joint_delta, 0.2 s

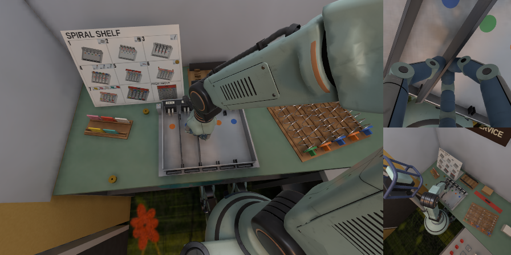R joints -29 -1 136 -6 32 123, 261 158 75, 4 6 -100, 1 -100 -6, 0, tips 0 -10 146, 6 4 145, -5 4 146. Torso joints 174. Base. Camera 40 205 602, 42 -4 -90, -9 -100 0

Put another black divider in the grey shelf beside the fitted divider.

R508517495518500478508t500517490i481488487m519488485 B500500500
